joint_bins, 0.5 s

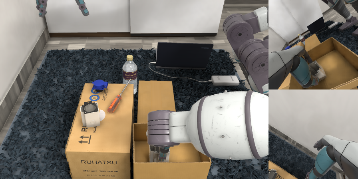R joints 75 6 -35 98 3 -92 36, 832 38 584, 0 0 -100, 100 0 0, 119, tips 21 -13 152, 30 130 154, 6 130 155. L joints 44 50 -37 88 88 -52 -85, 513 315 217, 0 0 -100, -7 100 0, 29, tips 21 -24 153, 22 -92 154, 9 -55 79. Torso joints 179. Camera 603 883 925, 0 -78 -62, -100 1 0

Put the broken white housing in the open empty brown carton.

128 128 128 128 128 128 128 255 128 128 128 128 128 128 128 128 128 128 127 128 126 128 128 126 66 127 138 129 127 118 130 128 128 128 128
